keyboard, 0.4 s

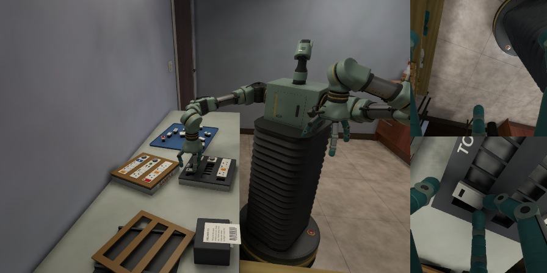R -64 583 903, 0 100 1, 97 0 -26, 43, tips 0 -58 147, 12 8 147, -13 8 147. L 428 364 715, 0 100 0, -70 0 72, 142, tips 0 82 147, 71 -41 147, -71 -41 147. Base. Camera 658, -1 43 90, 100 1 0

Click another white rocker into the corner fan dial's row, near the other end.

R> a1 w1 x1
